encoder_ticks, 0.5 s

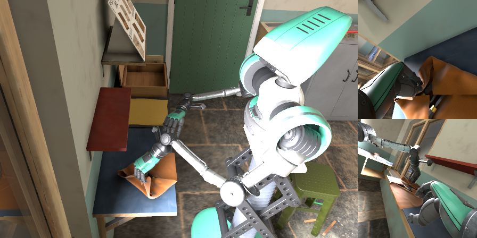R joints -17 43 2 101 118 -55 -78, 372 -218 72, 17 59 -79, 52 63 58, 55, tips 15 12 124, 21 81 126, 4 82 125, -13 82 122, -28 85 109. L joints 30 5 -45 85 -12 -86 66, 521 26 52, 3 0 -100, -92 -39 -3, 0, tips 14 -39 125, 21 -50 126, 4 -49 126, -13 -47 121, -28 -49 110. Torso joints 365. Base. Camera 488 904 1063, -9 -78 -62, -100 6 7
1850,2540,2068,3198,3396,1426,1157,55,15,12,124,21,81,126,4,82,125,-13,82,122,-28,85,109,2391,2100,1534,3014,1912,1067,2799,0,14,-39,125,21,-50,126,4,-49,126,-13,-47,121,-28,-49,110,365,0,0,2048

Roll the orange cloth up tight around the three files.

1851,2540,2067,3198,3395,1427,1158,55,15,11,124,21,81,126,4,81,125,-13,81,122,-28,85,109,2337,2065,1462,3065,1852,1030,2834,0,19,-72,110,19,-31,117,5,-40,121,-13,-48,122,-28,-49,110,365,0,0,2048
